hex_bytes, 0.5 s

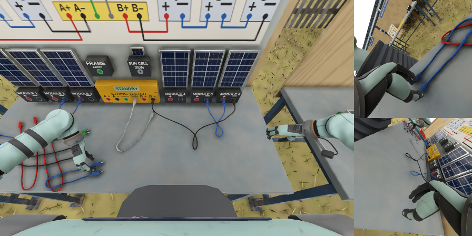R 407 542 277, 6 99 13, -91 0 42, 27, tips 12 19 104, 18 59 105, 3 59 105. L -352 599 193, 18 98 2, -34 5 94, 26, tips 13 -20 105, 18 -58 105, 4 -59 105. Base. Head 0 54. Camera 632, 0 82 57, 100 0 0

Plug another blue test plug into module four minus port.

800800800800800800AB18008008008008008008008008008308098EC7FF8057E3AD1800800800800800800800800800800800800800800
